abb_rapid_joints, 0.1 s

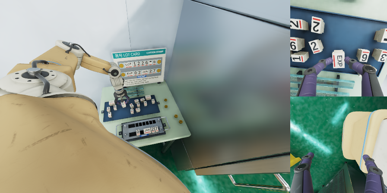R joints 8 20 -124 43 4 -22 30, -3 -303 597, 0 0 -100, 0 100 0, 126, tips 0 -74 146, 0 74 147. L joints 70 70 -109 93 -52 -8 85, 280 492 890, 0 0 -100, -90 43 0, 28, tips 0 23 145, 0 -22 146. Torso joints 659. Base. Head 43 50. Camera 69 54 1524, 46 44 -77, 68 -73 0
T_ROB_R: MoveAbsJ [8.3,20.1,-123.8,42.9,4.3,-21.6,30.0], vmax, fine, tool0;
T_ROB_R: g_MoveTo 126.1;
T_ROB_R: Set_thumb [0.0,-74.5,146.1];
T_ROB_R: Set_index [0.0,73.7,146.7];
T_ROB_L: MoveAbsJ [69.8,70.3,-109.1,92.5,-52.0,-8.2,85.1], vmax, fine, tool0;
T_ROB_L: g_MoveTo 28.2;
T_ROB_L: Set_thumb [0.0,22.7,145.5];
T_ROB_L: Set_index [0.0,-22.1,146.2];
Set_torso [659.0];
Set_base [0.0,0.0,0.0];
Set_head [43.2,50.4];

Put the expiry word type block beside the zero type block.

T_ROB_R: MoveAbsJ [8.3,20.2,-123.8,42.9,4.3,-21.6,30.0], vmax, fine, tool0;
T_ROB_R: Set_thumb [0.0,-74.4,146.1];
T_ROB_R: Set_index [0.0,73.6,146.8];
T_ROB_L: MoveAbsJ [76.3,72.7,-112.0,99.2,-55.5,-9.7,83.9], vmax, fine, tool0;
T_ROB_L: g_MoveTo 12.1;
T_ROB_L: Set_thumb [0.0,10.5,141.8];
T_ROB_L: Set_index [0.0,-4.2,140.3];
Set_base [0.1,0.1,0.0];
